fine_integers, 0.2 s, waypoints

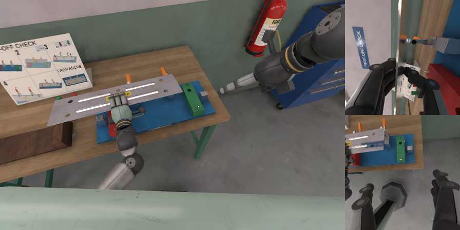R 454 -209 364, 37 23 -90, 34 -93 -10, 126, tips 0 -75 145, 23 74 147, 0 74 147, -23 74 147. L 550 252 180, 93 36 -5, -5 -1 -100, 0, tips 0 10 143, 23 -3 144, 0 -3 145, -23 -3 145. Base. Camera 125 -1 704, 54 2 -84, 3 -100 0
45361,-20934,36418,-28642,-4775,-6103,12610,0,-7530,14509,2303,7362,14675,0,7362,14675,-2303,7362,14675,55041,25248,18031,-13991,9651,-9090,0,0,971,14345,2303,-331,14429,0,-327,14458,-2303,-326,14466,0,0,0

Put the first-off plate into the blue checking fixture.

45240,-20816,36502,-28660,-4795,-6135,12610,0,-7528,14510,2303,7360,14675,0,7360,14675,-2303,7360,14675,54931,25354,18207,-13985,9635,-9114,20,0,-1529,12845,2303,760,13883,0,767,13931,-2303,874,13766,28,-4764,-216
